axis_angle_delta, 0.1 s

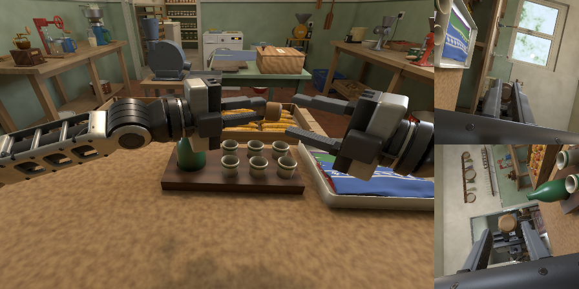R 456 -22 1020, 41 91 0, 0 0 -100, 46. L 474 45 1018, 53 -85 0, 0 -1 100, 15. Base. Head 15 33. Camera 126 23 1166, 81 22 -54, 26 -97 0

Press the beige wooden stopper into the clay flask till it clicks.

right position: 0.6 1.2 -0.1; rotation: 0.47 0.87 -0.15 0.6
left position: 0.0 0.0 0.0; gripper: 1.0
base: 0.0 0.0 0.0
